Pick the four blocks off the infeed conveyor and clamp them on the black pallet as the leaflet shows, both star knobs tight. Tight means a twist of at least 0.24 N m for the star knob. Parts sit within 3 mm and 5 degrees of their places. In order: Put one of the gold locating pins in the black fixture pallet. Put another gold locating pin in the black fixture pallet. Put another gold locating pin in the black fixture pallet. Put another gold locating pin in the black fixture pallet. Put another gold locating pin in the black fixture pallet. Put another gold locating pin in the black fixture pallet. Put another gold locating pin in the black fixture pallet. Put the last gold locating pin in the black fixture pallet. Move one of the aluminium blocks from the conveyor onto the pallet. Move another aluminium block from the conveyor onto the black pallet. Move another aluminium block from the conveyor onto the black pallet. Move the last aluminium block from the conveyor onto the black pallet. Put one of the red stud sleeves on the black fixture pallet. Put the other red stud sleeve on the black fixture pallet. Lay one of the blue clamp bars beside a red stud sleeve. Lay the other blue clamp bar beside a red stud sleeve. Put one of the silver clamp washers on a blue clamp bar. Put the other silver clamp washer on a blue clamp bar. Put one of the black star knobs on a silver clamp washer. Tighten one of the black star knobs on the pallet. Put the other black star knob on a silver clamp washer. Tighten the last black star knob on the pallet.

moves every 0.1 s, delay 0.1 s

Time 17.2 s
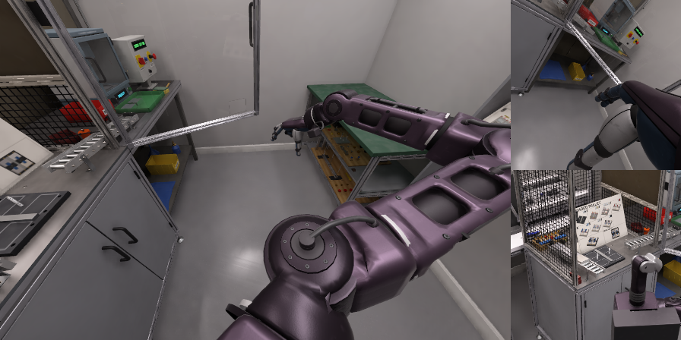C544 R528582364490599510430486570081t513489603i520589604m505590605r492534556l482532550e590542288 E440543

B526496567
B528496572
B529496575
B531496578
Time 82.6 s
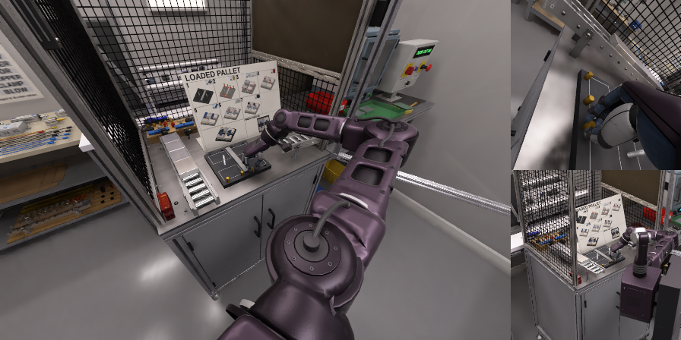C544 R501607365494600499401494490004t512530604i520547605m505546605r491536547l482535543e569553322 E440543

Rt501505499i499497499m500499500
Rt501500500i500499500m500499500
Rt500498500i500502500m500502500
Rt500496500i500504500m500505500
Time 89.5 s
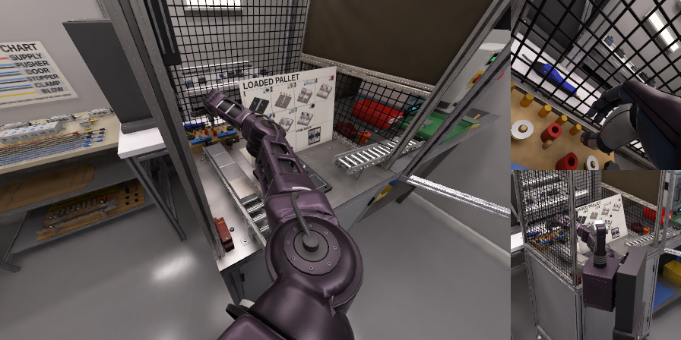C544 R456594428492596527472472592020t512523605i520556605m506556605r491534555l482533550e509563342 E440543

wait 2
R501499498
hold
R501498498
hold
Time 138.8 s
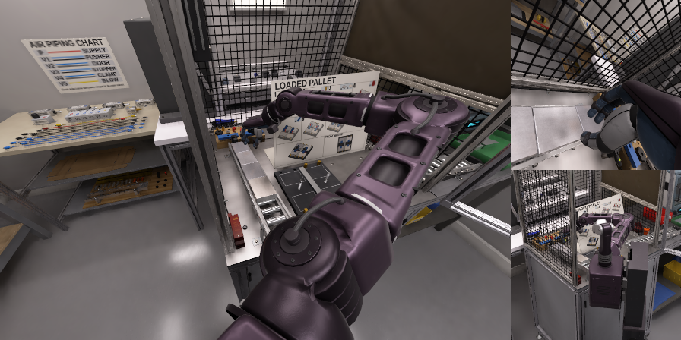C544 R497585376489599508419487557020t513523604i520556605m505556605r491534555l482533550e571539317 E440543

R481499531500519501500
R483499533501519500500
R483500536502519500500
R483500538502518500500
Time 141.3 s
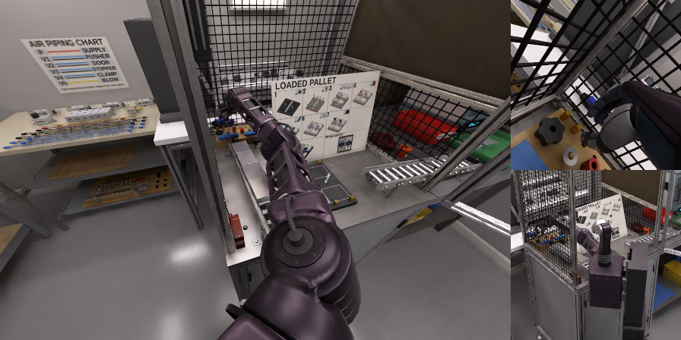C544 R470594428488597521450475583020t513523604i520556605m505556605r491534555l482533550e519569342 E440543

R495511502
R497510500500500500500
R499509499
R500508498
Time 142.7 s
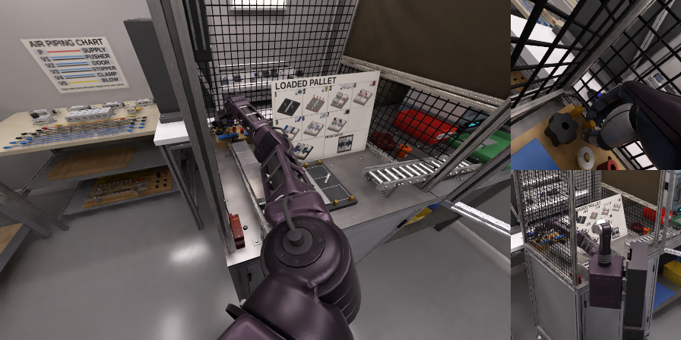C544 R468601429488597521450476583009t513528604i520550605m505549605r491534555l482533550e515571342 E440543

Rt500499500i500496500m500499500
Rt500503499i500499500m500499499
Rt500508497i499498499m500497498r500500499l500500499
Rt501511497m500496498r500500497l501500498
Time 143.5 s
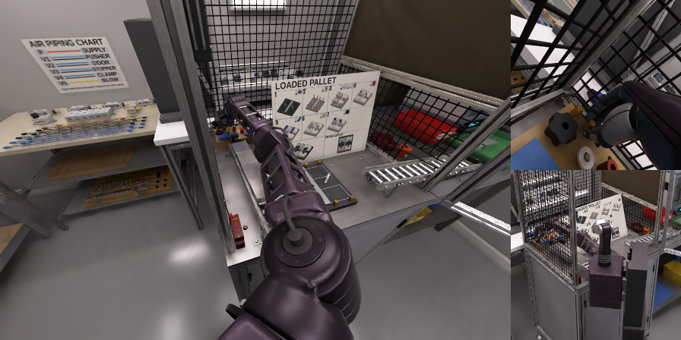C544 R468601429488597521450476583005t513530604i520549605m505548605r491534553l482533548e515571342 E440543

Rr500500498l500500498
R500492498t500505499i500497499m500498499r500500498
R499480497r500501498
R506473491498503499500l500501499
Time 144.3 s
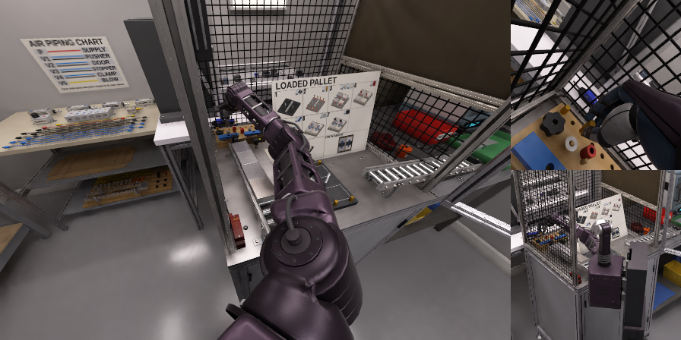C544 R475590422492598518458480589005t513530604i520548605m505547605r492535549l482534545e528568341 E440543

R526491455496494498500
R521494453498487499500r500501498l500501499
R517496453498483499500e546455476
R516498455498482500500
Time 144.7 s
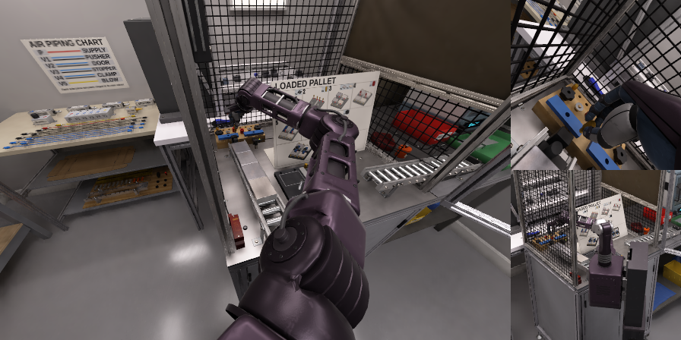C544 R485586403493599514453485587004t513530604i520548605m505547605r492536548l482535544e551555334 E440543

R516499459498482501500
R516500463499481500500
R516499465499481500500
R518499467499481500500
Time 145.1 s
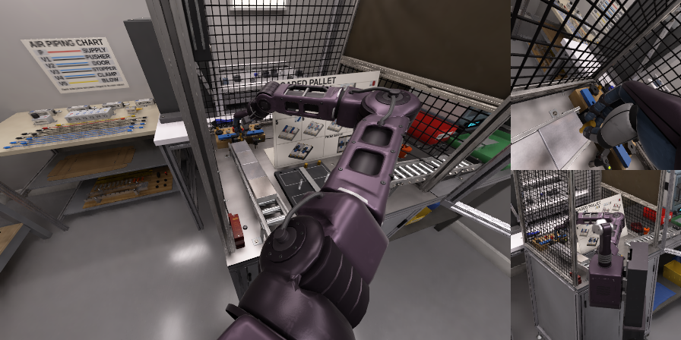C544 R492585385491599511431486571004t513530604i520548605m505547605r492536547l482535543e565539323 E440543

R521500467499481500500
R527500467499483500500
R536500469499487500500
R543500474500492501500
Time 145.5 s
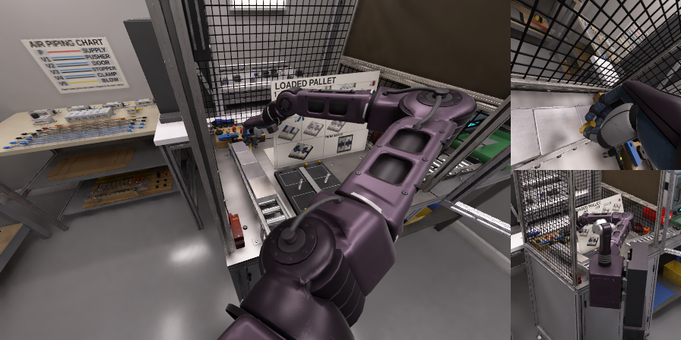C544 R501585371489599507415486550004t513530604i520548605m505547605r492536547l482535543e575536312 E440543

R547501479
R550503487500501500500
R551504496500505501500
R548508504500507502500
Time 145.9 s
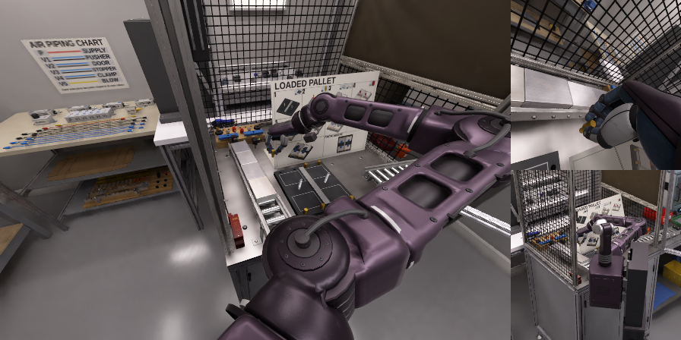C544 R524586361487599508413485546004t513530604i520548605m505547605r492536547l482535543e587542292 E440543

R541514509501508502500
R529520509501507501500t500506498m500497499l500500499
R513524505t500507498
R503525501
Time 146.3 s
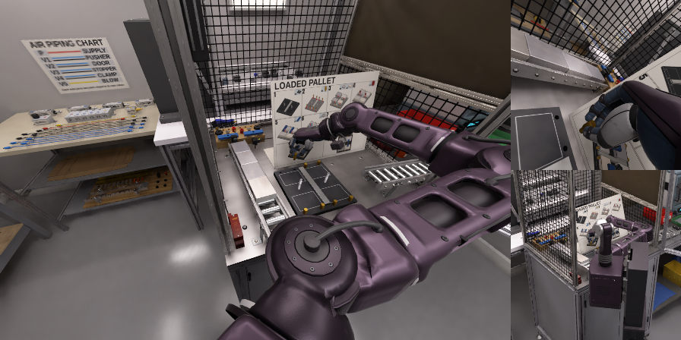C544 R539592364484598510418481554005t513530604i520548605m505547605r492536547l481535543e589548287 E440543

R499523500500501500500t501507498l501500500
R499515499l501500501
R499507499r500500501
hold
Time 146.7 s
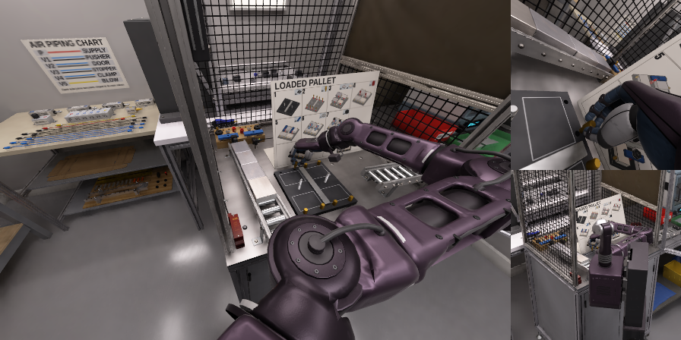C544 R540602364484598510419481555005t513530604i520548605m505547605r492536547l482535543e590552288 E440543

Rt500505499i499497499m500498499
Rl500499501
Rr500499501
R498499500
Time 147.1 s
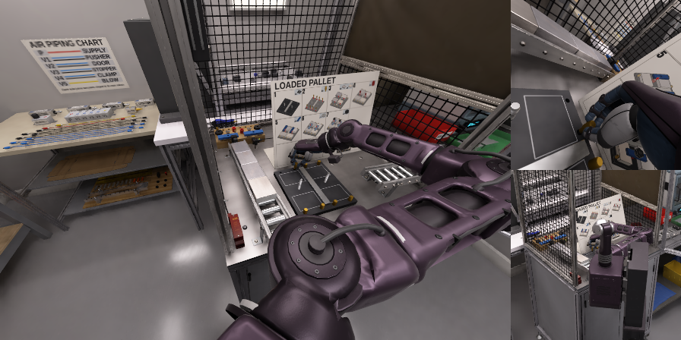C544 R540602364484598510419481555005t513530604i520548605m505547605r492536548l482535544e590552288 E440543

R497500501
hold
hold
hold
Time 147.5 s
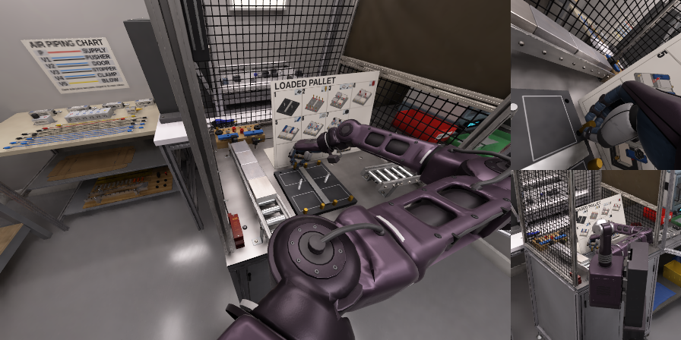C544 R540602365484598510419481555005t513530605i520548605m505547605r492535549l482534544e590552288 E440543

R499499499499500498500
R499500499498500496500
R499501499
hold
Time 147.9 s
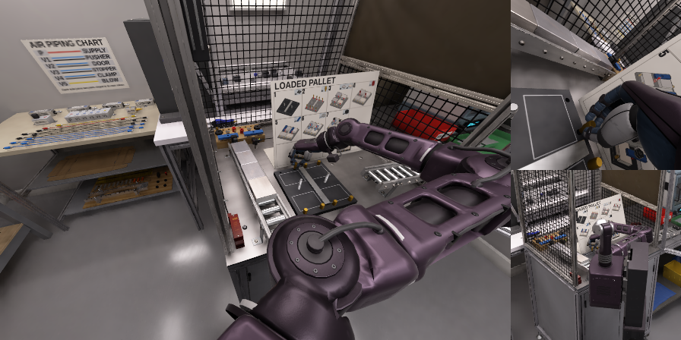C544 R540602365488599508418485556005t513530605i520548605m505547605r492535549l482534544e589550289 E440543

R499500499
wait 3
R498500500
hold
R498501500
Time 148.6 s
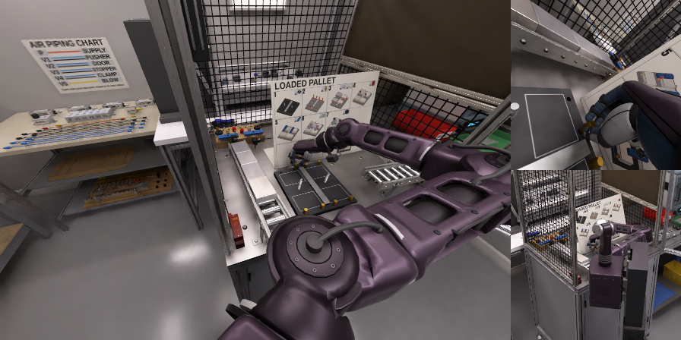C544 R540603364488599508418485556005t513530605i520548605m505547605r492535549l482534544e589550289 E440543

R498502500
R498502500
R499502500
R499503499
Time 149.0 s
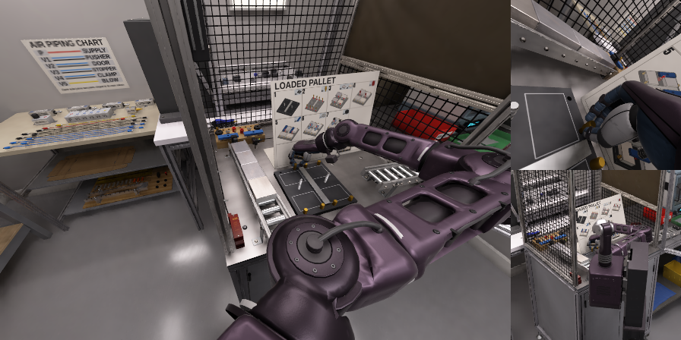C544 R540604365488599508418485556005t513530605i520548605m505547605r492535549l482534544e589551289 E440543

R498504499
R498504499
R499503500
R499503500
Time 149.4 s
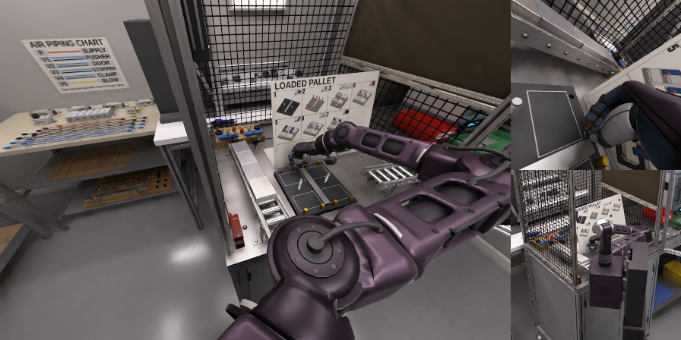C544 R540605365488599508418485556005t513530604i520548605m505547605r492535549l482534544e589552290 E440543

R499504500
Rt500506498i499496499
R499499500t500506498m500497499
Rr500501499l500501499
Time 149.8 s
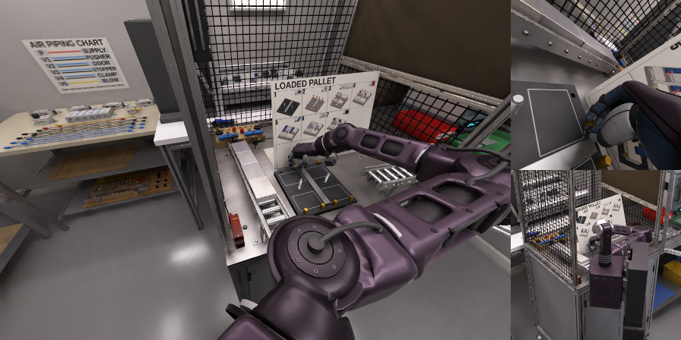C544 R540606365488599508418485556005t514531604i520549605m505547605r492535549l482534544e589552290 E440543

Ri499495498
hold
hold
hold
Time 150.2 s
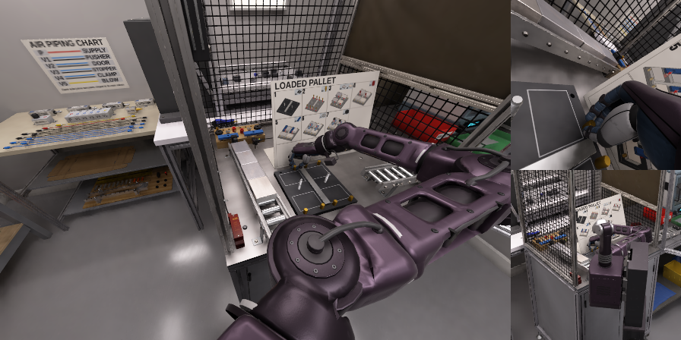C544 R540606365488599508418485556005t514531604i520549605m505547605r492536548l482535543e589552290 E440543

Rt499503499i499498499m500498499
Rt499500500i500500501m500499500
Rt500498500i500502500m500502500
Rt500496500i500504500m500504500
hold
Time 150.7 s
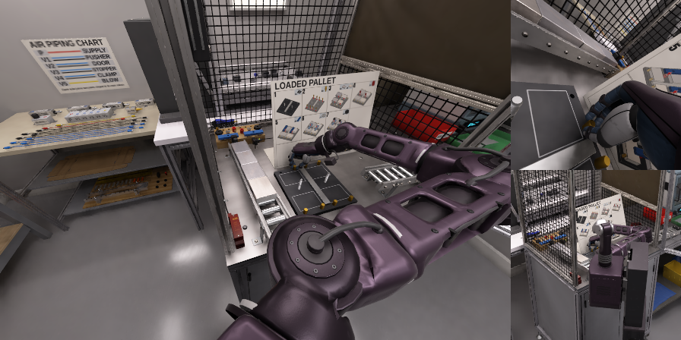C544 R540606365488599508418485556006t514530604i520550606m505548606r492536548l482535543e589552290 E440543

hold
Rt499496501i500499500m500501500
Rt499496501i500499500
Rt499495501
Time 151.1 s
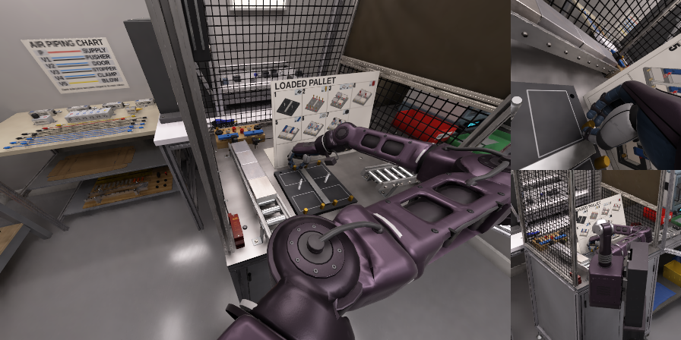C544 R540606365488599508418485556011t514529604i520553605m505551605r492536548l482535543e589552290 E440543

R500499499
Rt499494501
R499499500
R498492500
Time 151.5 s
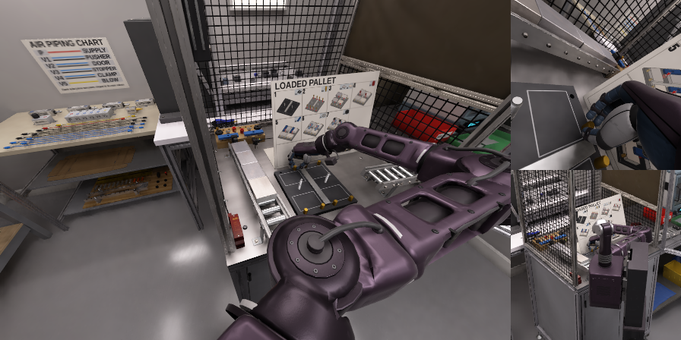C544 R540605365488599508418485556011t515528604i520552605m505551605r492536548l482535543e589552290 E440543

R498479499t498495501
R490469499500499500500t499499500m500502500r500499501l500500501
R477467500500498500500t499502500r500499504l501498502
R464473502500496499500i500501500r500500503l500499502
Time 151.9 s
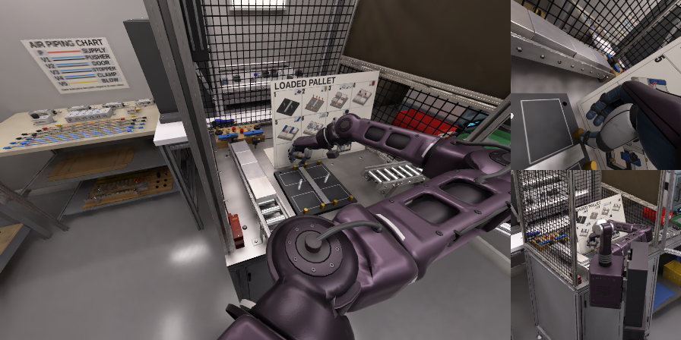C544 R537596365488599508418485555016t513523605i520552605m505552605r492535549l481535544e588546291 E440543

R454483503500495499500r500500503l500499504
R448489504500495500500r500500502l500499503
R446490504500496500500l501499503
R447491508r500500502
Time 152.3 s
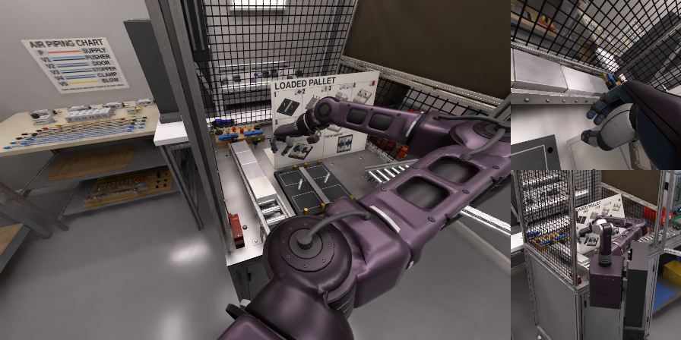C544 R521589366488599507414486550015t513525605i520553605m505553605r492535552l482533548e584541299 E440543

R449493514500502500500
R456495522500508501500l500500501
R464496528500514501500r500499501
R473498531501518500500
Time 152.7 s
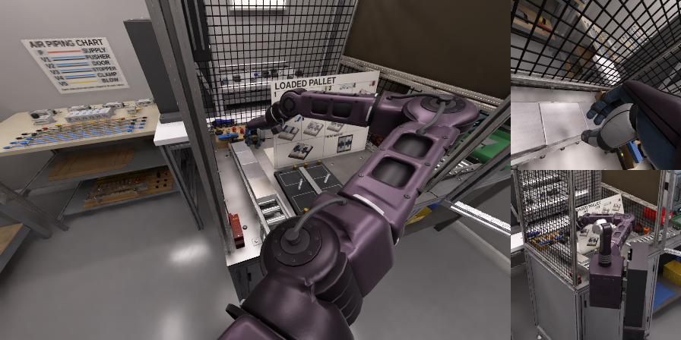C544 R498586375489599507418487555015t513525605i520553605m505553605r492535554l482533549e571538317 E440543

R479499532501519500500
R483499533501519500500r500499501
R484499536502519500500
R484500539502519500500
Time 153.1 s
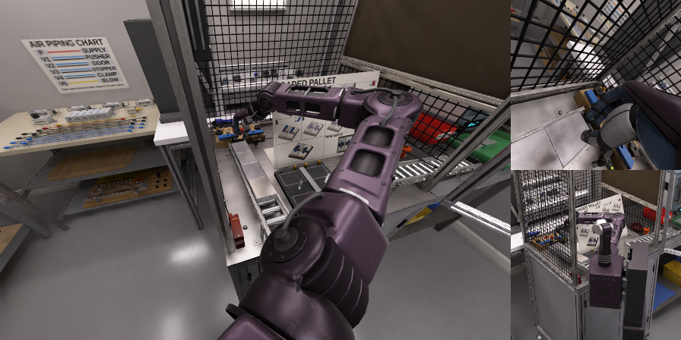C544 R490585387491599509433487573015t513525605i520553605m505553605r492534555l482533550e563541325 E440543

R484500543501519500500
R482502545503515500500
R479505545505509499500
R477506538507500498500
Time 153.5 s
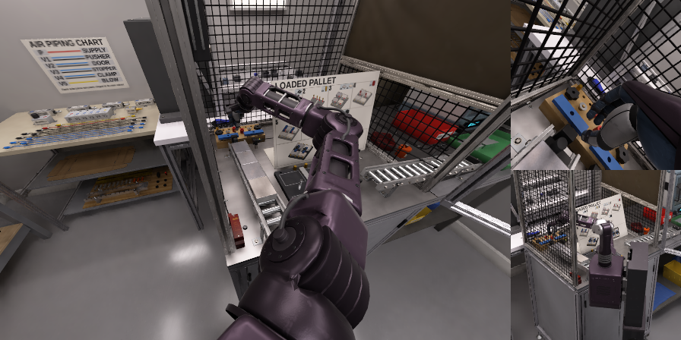C544 R483586406493599513454485588015t513525605i520553605m505553605r492533556l482533550e547559336 E440543

R477507527510491498500
R481506518511486498500
R484505512510484499500
R485505510510483499500
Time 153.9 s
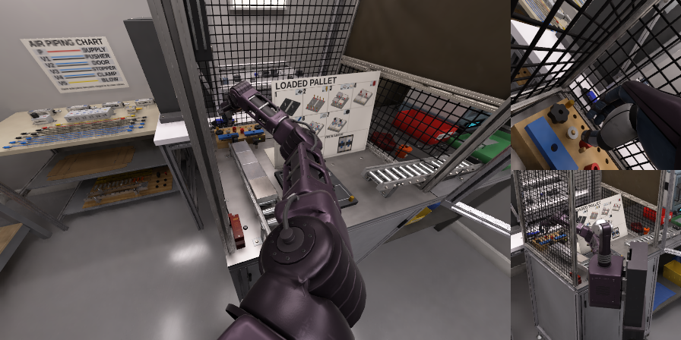C544 R474589420493597523446477581015t513525605i520553605m505553605r492533556l482533550e531568340 E440543

R485506509509483498500
R485506509509484498500
R485505508509485499500
R488504507507487499500
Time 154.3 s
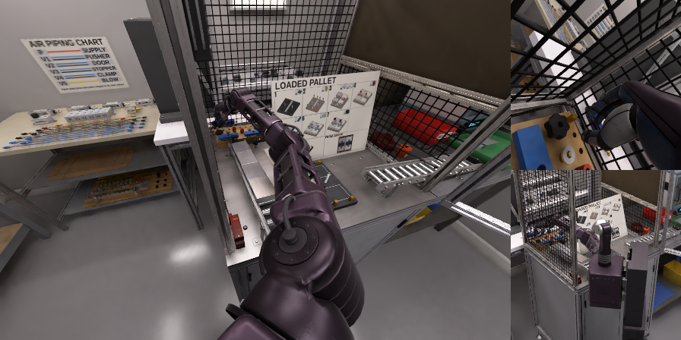C544 R468592425489594533427470561015t513525605i520553605m505553605r492533556l482533550e524571341 E440543

R491504505505490499500
R494502502504494500500
R497500500502497500500
hold
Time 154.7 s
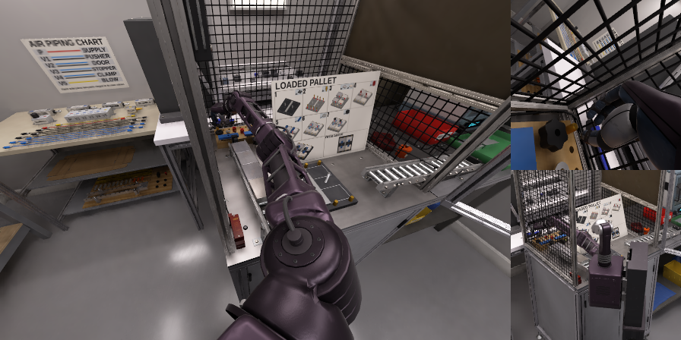C544 R463594428484591538418466546015t513525605i520553605m505553605r492533556l482533550e517570342 E440543

hold
hold
hold
R501499498
R502499496
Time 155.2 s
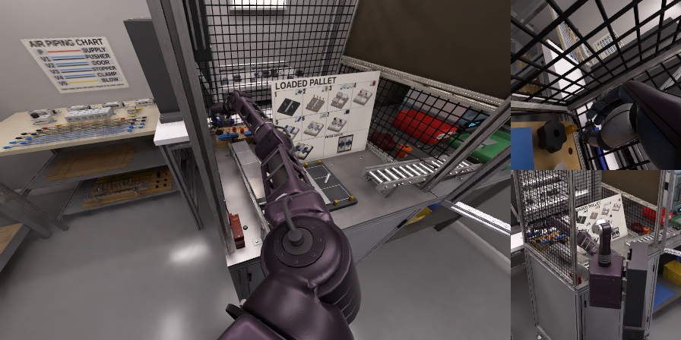C544 R463594428484591539418466546015t513525605i520553605m505553605r492533556l482533550e516570342 E440543

hold
hold
hold
R496504499500500499500
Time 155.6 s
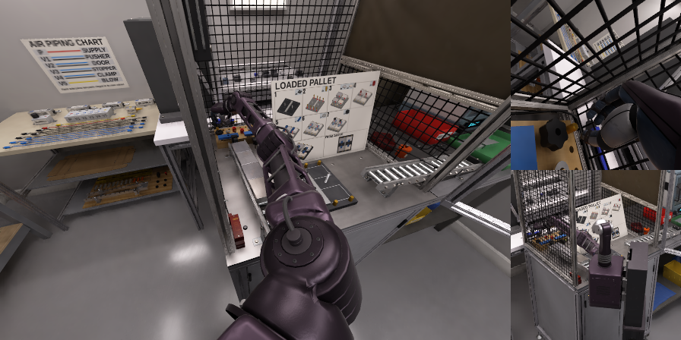C544 R463594428484591539418466546015t513525605i520553605m505553605r492533556l482533550e517571342 E440543

R493509499499500497500
R493510499
R496509499
R499509498500501500500
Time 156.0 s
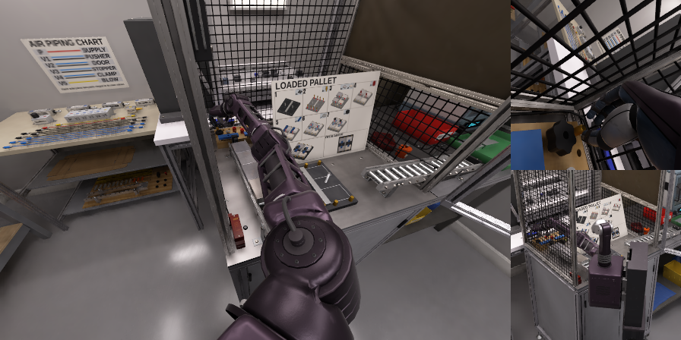C544 R461598428486592538417469546015t513525605i520553605m505553605r492533556l482533550e513571341 E440543

R500508498
R501504498
hold
hold
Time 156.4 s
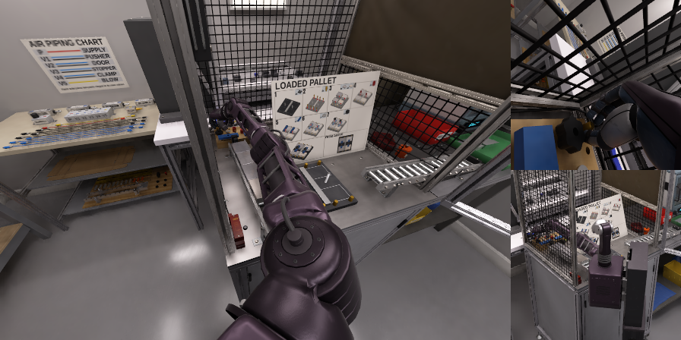C544 R461601428487592537417469547015t512525605i520553605m505553605r492533556l482533550e513572341 E440543

hold
Rt500507500i500495500m500495500
hold
Rt500507500i500494500m500495500
Rt500502500i500499500m500495500
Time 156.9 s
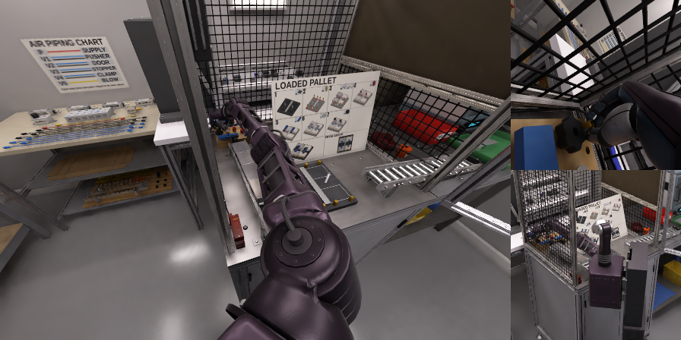C544 R461601428487592537417469547007t512529605i520550606m505549606r492533556l482533550e513572341 E440543

Rt500501499m500494500
Rt501507498i499496499m500499499
Rt501512496i499494498m500499498r500501498l500500499
R500500498t501512497r500500497l501500498
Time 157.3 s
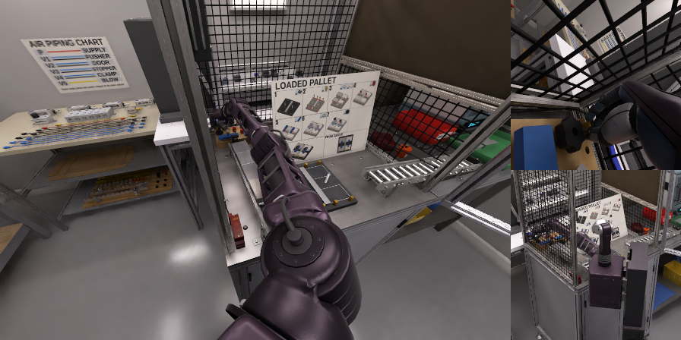C544 R461601428487592538417469547006t512529605i520549606m505546606r492533556l482533550e513572341 E440543

Rm500498498
Rt502510498m500497499r500500498l501500498
Rt502509497r500500498l500500498
hold
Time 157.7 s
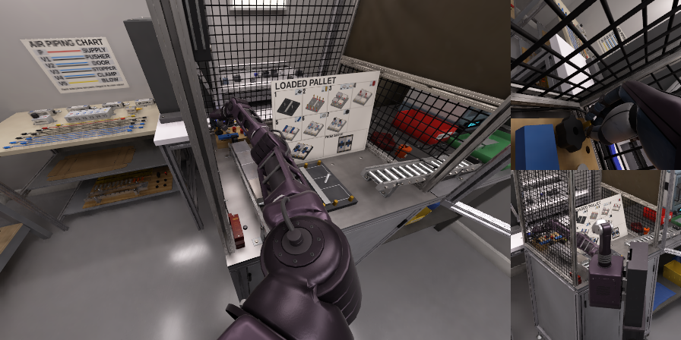C544 R461601428487592537417469547004t512531605i520549606m505547605r492534553l483533547e513572341 E440543

Rt502510497i499494498r500500498l500501498
R499495498
R500483497r500501498
R503475496499503500500l500501499
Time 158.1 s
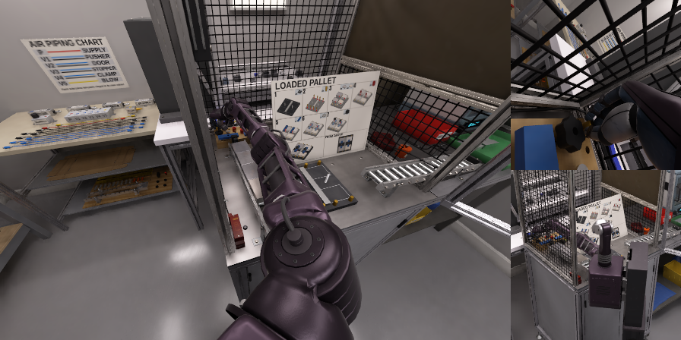C544 R461599428487592537417469547004t512531605i521549606m505547605r492534550l482534545e513571341 E440543

R510478492496509501500
R516485489493514502500t502511497r499501499l500501499
R519490488492516502500t502511496i498493498m500496498
R518492489493517502500t502512496r500501498
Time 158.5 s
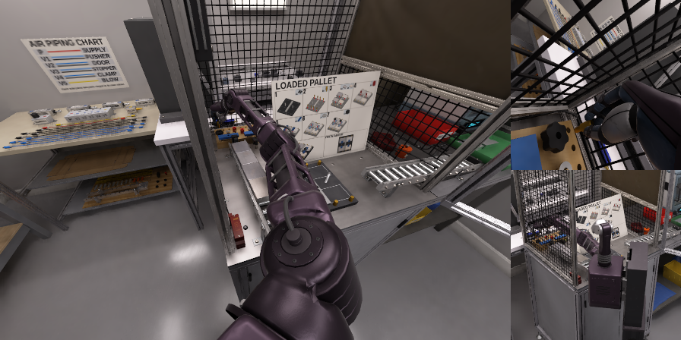C544 R465592425490594534424471558004t512531605i521549606m505547605r492535549l482534544e520570342 E440543

R518493489492517502500t502511496l500500499
R518493488492517502500i498491497m500497499e519492499
R519493487492517502500
R521492482492515502500
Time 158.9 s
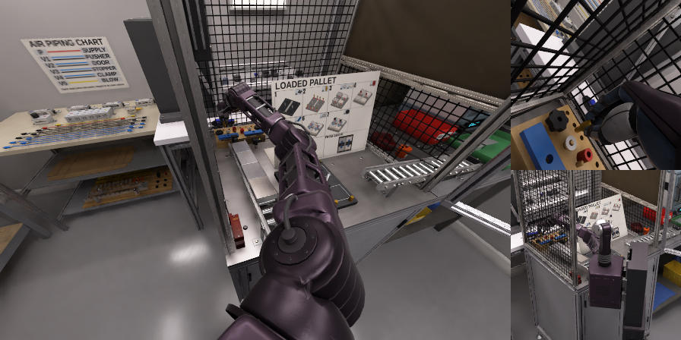C544 R474588420495597524445477580003t512532605i521549606m505546605r492535547l482535543e532567340 E440543

R525492472491511502500
R527492462492504502500
R524494455495493501500
R519496452498485500500
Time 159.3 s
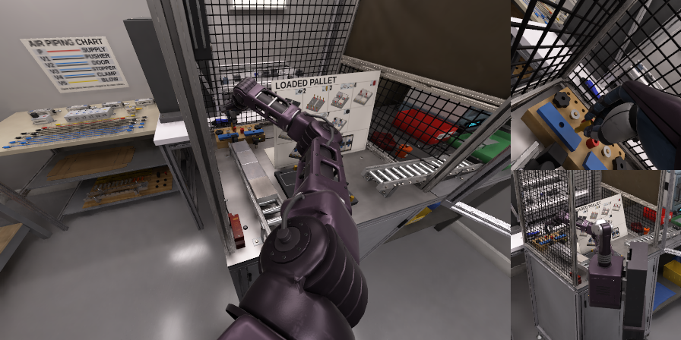C544 R483586409494599515457484589003t512532605i521549606m505546605r492535547l482535543e545561337 E440543

R516498454498482500500
R516498458498482500500
R516499463499481500500
R516499466499481501500
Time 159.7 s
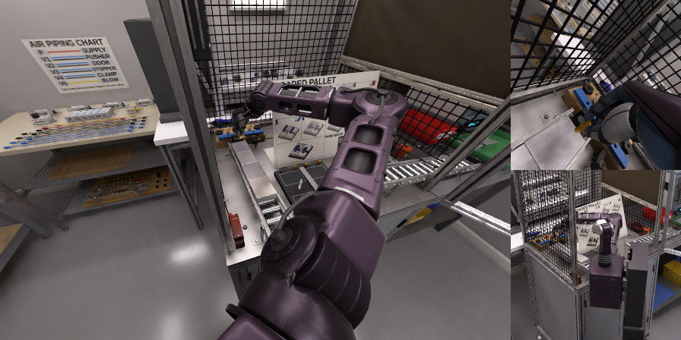C544 R490585389492599512437486576003t512532605i521549606m505546605r492535547l482535543e562539326 E440543

R517499467500481501500
R522500467502481500500
R530501467504482500500
R538502470508486500500
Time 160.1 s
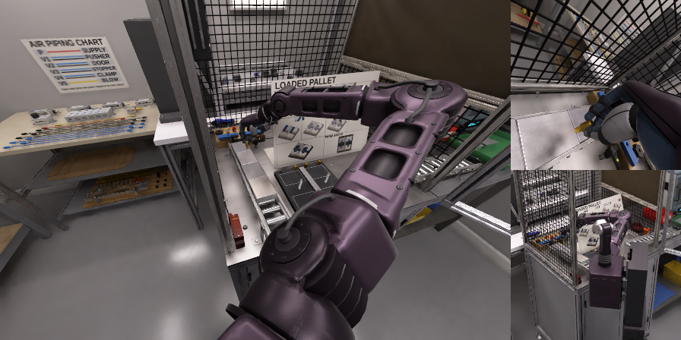C544 R500586373489599510417485553003t512532605i521549606m505546605r492535547l482535543e575535310 E440543

R545503475512491500500
R546506480513495500500t503511497r499501499
R544512484512497500500
R535517489510498500500
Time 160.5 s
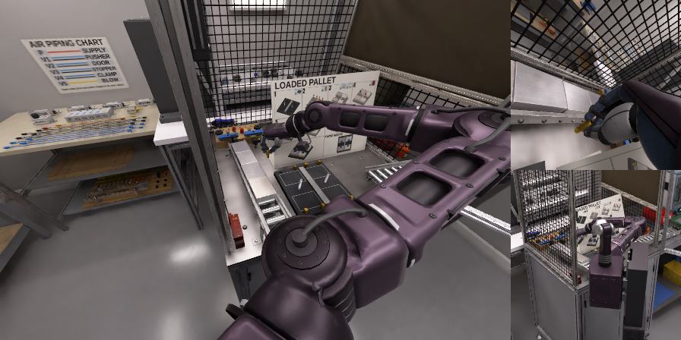C544 R519588362487596526411477540003t512532605i521549606m505546605r492536547l482535543e588542290 E440543

R519523495506499500500
R506526499
R500524500501500499500
R499518499
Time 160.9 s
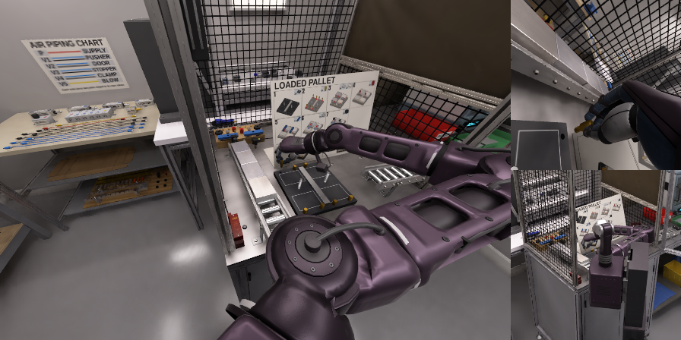C544 R527597360486593533411474537003t512532605i521549606m505546605r491536547l482535543e590549285 E440543

R499509499
hold
hold
hold
hold
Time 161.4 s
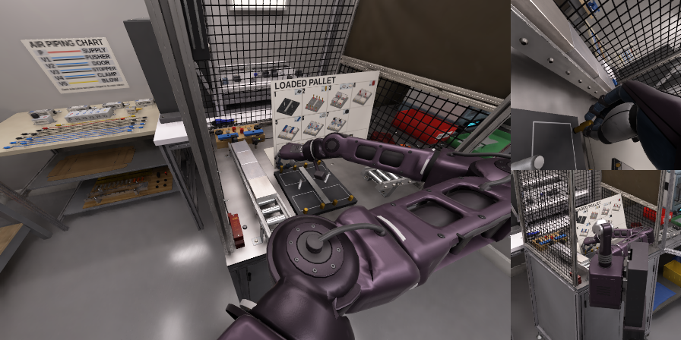C544 R527602360487593533410474536003t512532605i521549606m505546605r491536547l482535543e590550286 E440543

R498500500
R497500501
R497500501
hold
hold
